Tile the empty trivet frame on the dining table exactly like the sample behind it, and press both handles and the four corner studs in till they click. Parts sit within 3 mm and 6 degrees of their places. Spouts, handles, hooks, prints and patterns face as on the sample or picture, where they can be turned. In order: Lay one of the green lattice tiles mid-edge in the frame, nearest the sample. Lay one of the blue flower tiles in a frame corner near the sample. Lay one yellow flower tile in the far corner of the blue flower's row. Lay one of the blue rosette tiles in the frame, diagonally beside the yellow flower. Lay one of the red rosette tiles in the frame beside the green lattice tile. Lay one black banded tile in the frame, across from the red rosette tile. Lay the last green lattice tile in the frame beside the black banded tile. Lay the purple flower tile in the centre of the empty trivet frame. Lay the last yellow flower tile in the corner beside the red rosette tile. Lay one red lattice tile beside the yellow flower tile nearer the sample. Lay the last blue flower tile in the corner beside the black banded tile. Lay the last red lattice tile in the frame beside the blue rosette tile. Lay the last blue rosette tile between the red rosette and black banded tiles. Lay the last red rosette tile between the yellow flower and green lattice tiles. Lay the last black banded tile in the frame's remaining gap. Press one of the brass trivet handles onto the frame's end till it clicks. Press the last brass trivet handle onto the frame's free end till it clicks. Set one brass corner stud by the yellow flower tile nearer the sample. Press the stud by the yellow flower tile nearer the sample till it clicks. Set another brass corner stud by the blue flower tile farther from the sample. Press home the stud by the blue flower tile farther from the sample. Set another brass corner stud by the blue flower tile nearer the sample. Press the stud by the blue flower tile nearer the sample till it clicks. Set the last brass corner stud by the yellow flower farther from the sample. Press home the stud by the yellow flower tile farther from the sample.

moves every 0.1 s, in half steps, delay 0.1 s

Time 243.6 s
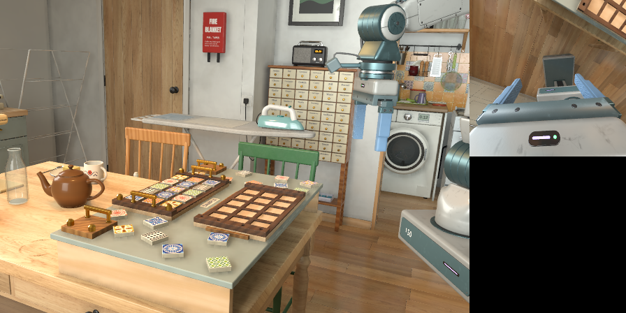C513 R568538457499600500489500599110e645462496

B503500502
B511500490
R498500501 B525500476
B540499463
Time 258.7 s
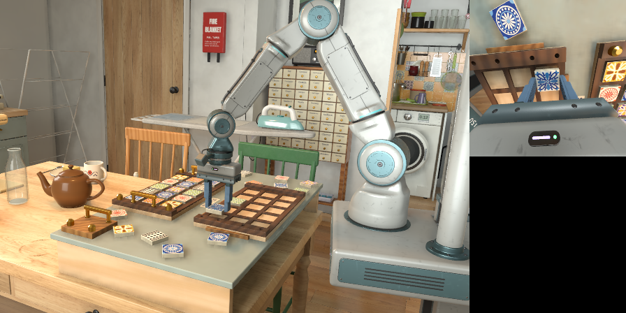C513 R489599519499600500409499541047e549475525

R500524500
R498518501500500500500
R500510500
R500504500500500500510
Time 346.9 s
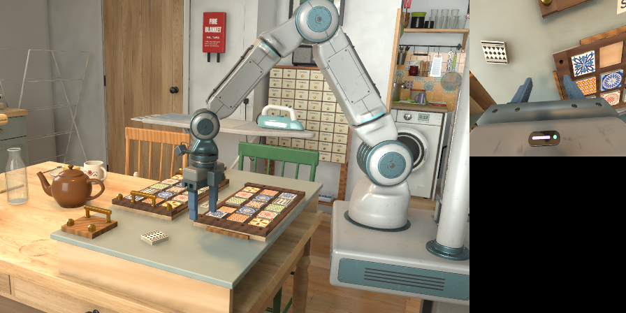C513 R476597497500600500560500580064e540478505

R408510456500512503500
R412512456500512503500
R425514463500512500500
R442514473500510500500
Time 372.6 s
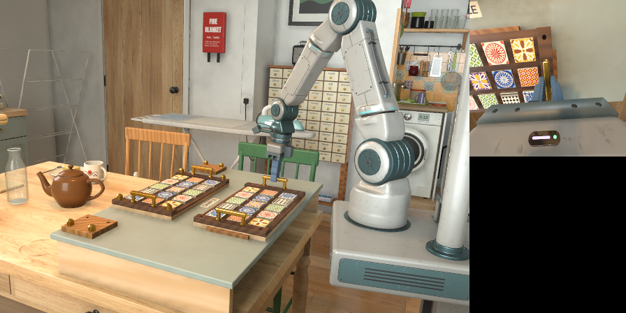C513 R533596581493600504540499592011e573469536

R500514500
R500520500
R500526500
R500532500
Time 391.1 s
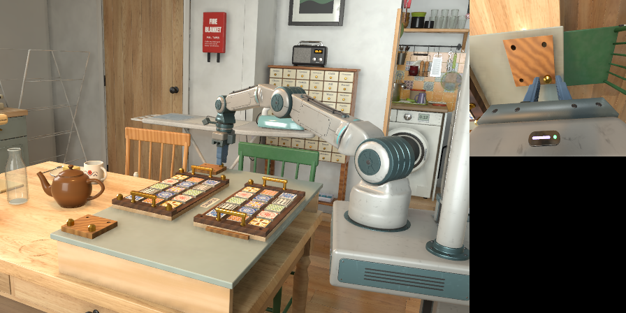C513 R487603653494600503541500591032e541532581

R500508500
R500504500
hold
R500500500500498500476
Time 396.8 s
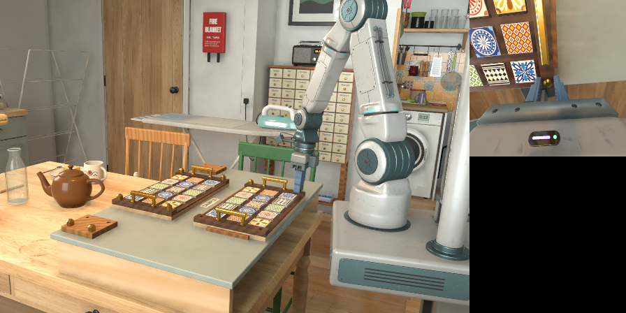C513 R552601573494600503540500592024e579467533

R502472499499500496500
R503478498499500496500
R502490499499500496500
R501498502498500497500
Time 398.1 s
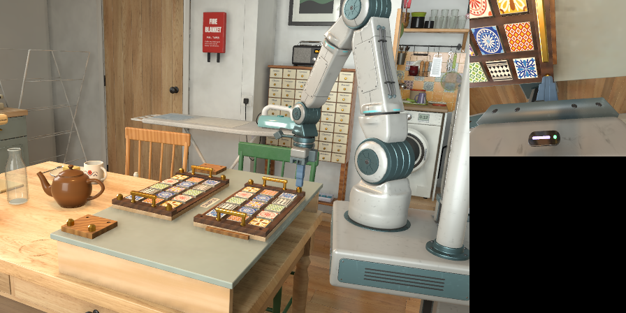C513 R553597573498600501540500592000e580466530

R500514500
R500518500
R500526500
R500532500
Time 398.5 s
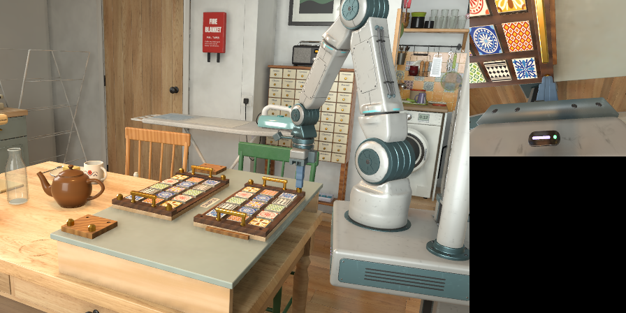C513 R553598573500600501540499592000e578466531

R500532500
hold
hold
R500520500
R500508500
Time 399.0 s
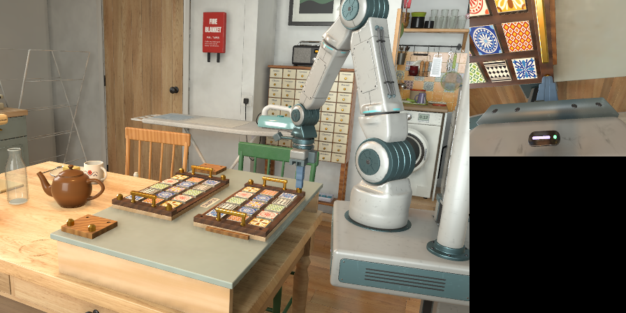C513 R553598573500600501540499592000e579466531

R500502500
R500496500500500500525
hold
R500496500
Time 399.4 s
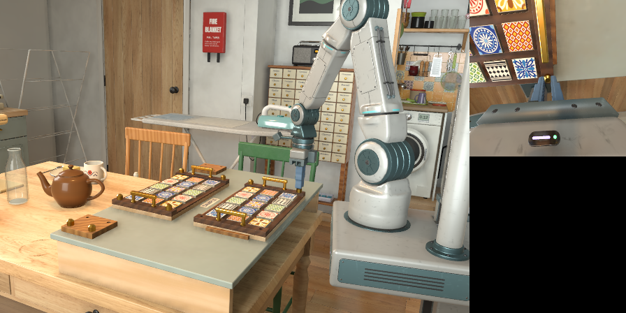C513 R553598573500600501540499592025e579466530

hold
R500502500
R499514498
R497524500
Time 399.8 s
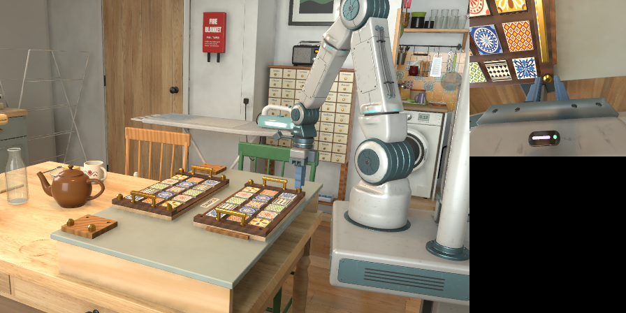C513 R553599573500600501540499592025e578466531

R498520501
hold
hold
R502498499500500500484
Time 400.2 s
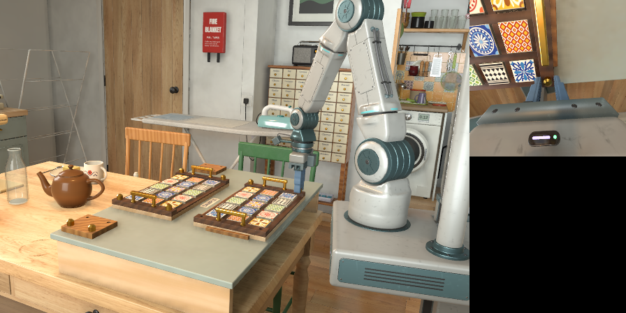C513 R553601573500600501540499592025e577467533

R500500500
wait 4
R500498500
hold
hold
hold
R500500500500500500510
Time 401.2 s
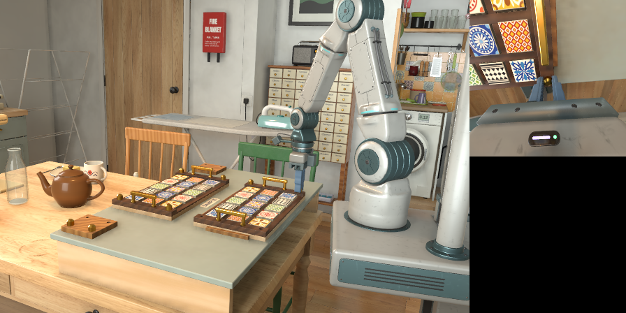C513 R553601573500600501540499592016e577467533

R500500500500500500509
hold
hold
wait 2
R500480500
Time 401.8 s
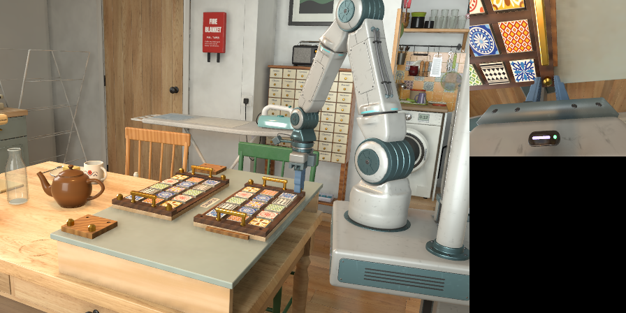C513 R553601573500600501540499592025e577467533

R496462498
R476458488500498503500
R451466474501494504500
R424476465501492504500
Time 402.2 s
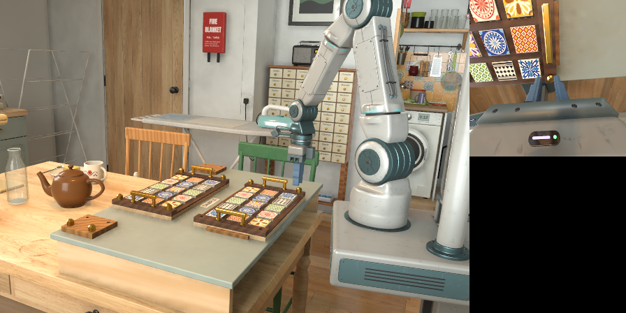C513 R548593570498600501539500592025e580465526

R408484454501492504507
R399492451501492504500
R397498449500490507500
R397500449500490507500
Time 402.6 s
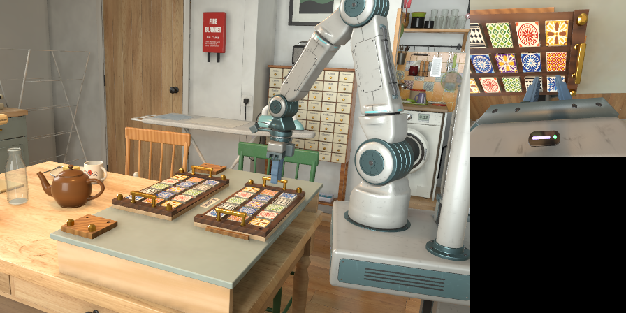C513 R527591560495600501533500595032e575465524

R397500449500492507500
R397500449502492506500
R397500449501492504500
R397500449499490506500e453516507
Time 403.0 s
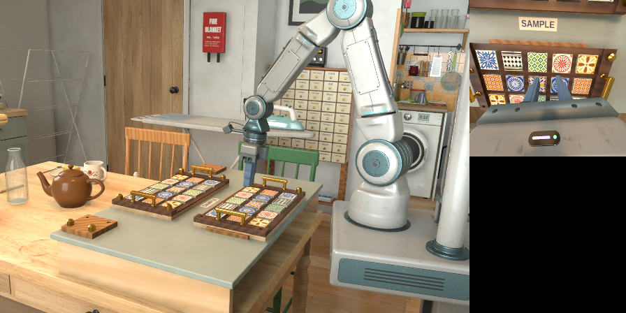C513 R505591549491600502527501596032e566468524

R397500449500492507500e453518507
R399498451500492507500
R397498449500492507500
R397500449502490506500
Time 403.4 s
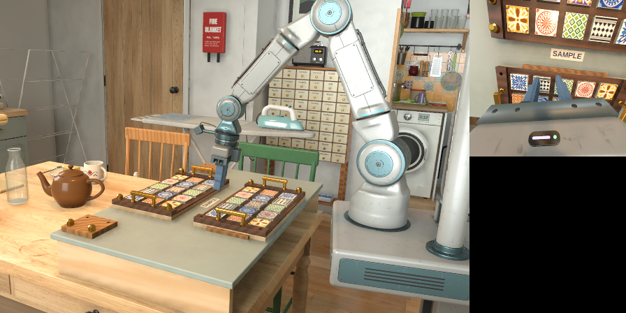C513 R484591538487599501521502598032e555472525

R397500449502490506500
R397498449500492507500
R399498451500492507500
R399500451502492506500
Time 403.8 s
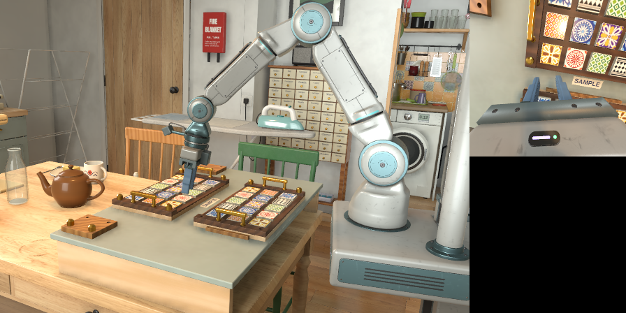C513 R462591527482598501514501599032e542479522

R397500449502492506500
R397502449499492506500
R399504451500490507500
R399510451500490507500
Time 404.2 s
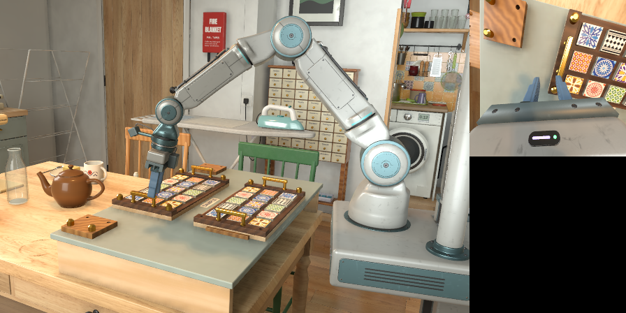C513 R440591517479598500508501600032e529489519

R399514448500492507500
R399516451502492506500
R399516451502492506500
R399516451500492507500
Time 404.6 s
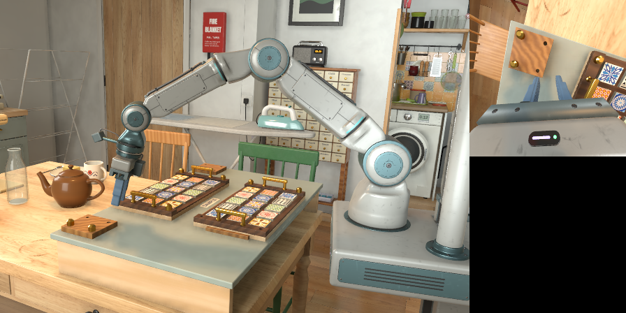C513 R419594506475597500502500600032e515504513

R401516451500492507500
R416514458500492507500
R433512467502492506500
R456506481501494504500
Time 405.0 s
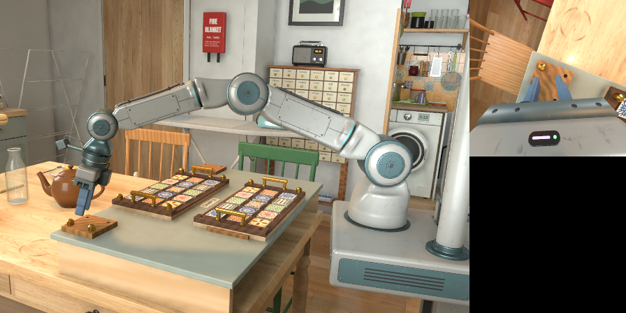C513 R402597497472596499496500600032e504525507

R474504489
R490500497500500503500
R497500500
hold
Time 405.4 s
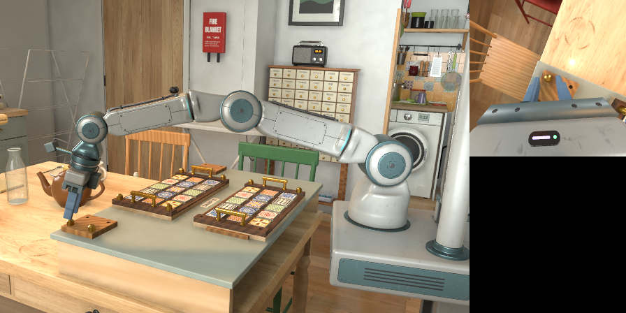C513 R398598495470596499495500600032e503530505

hold
hold
hold
R496514501
R490528500
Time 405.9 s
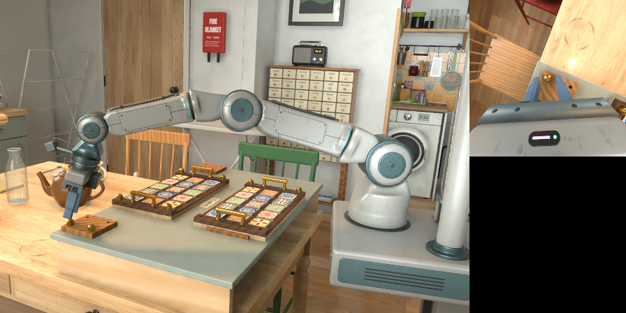C513 R398599496470595499495500600032e502531505

R492532499
R497522500
hold
hold
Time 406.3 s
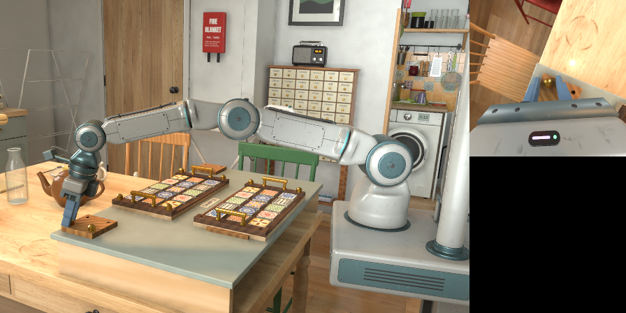C513 R397604495470595499495500600032e501536505

R500500500
R500500500500500500475
hold
hold
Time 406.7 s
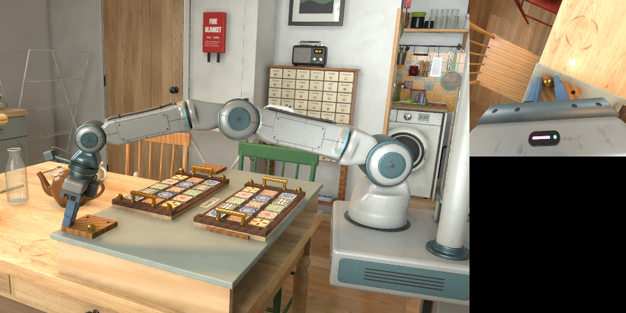C513 R397604495470595499495500600017e501536505

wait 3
R500492500
R500486500
R500476500
R506474501
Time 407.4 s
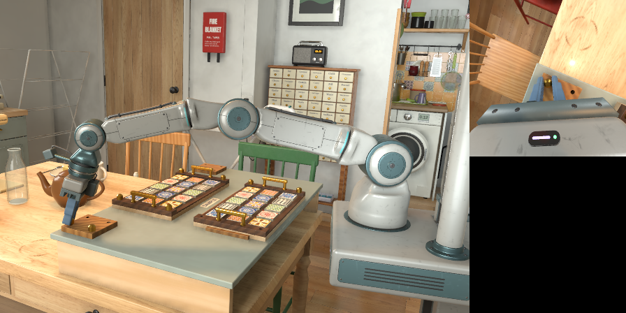C513 R397602495470596499495500600016e501535505

R526474505
R553476511
R580476517
R600480520
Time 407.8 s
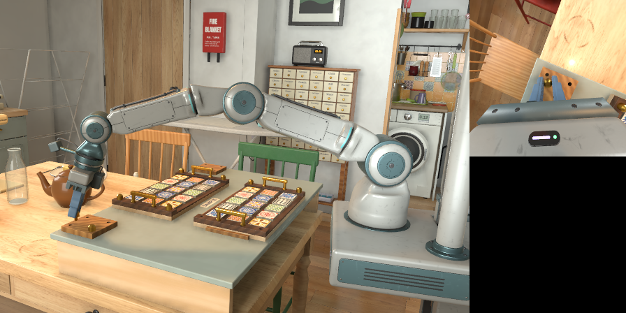C513 R404597497470595499495500600016e508516508

R607486520
R609490519
R607492520
R607494520
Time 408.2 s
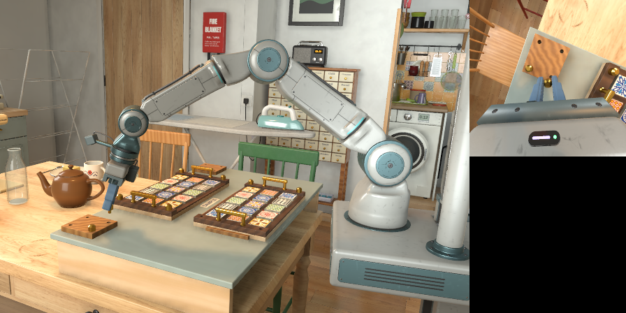C513 R426594501469595499495500600016e523494512

R609496519
R607500520
R607502520
R606504521
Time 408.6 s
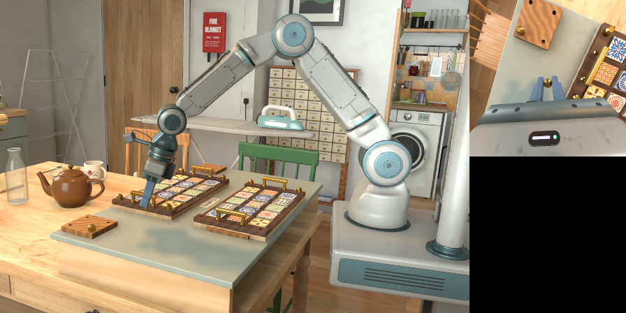C513 R448593505470595499495500600016e537481514

R606504521
R603508521
R588510517
R567510513
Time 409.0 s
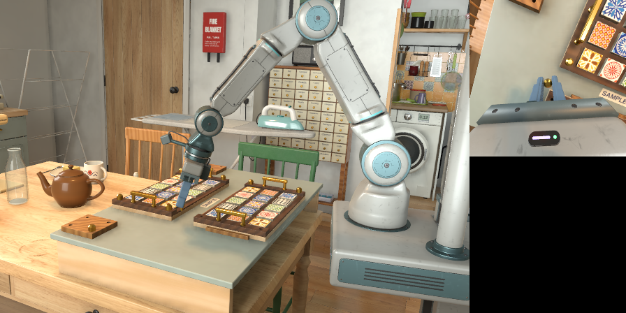C513 R470594510470595499495500600016e549473515

R542510506
R525508504
hold
hold
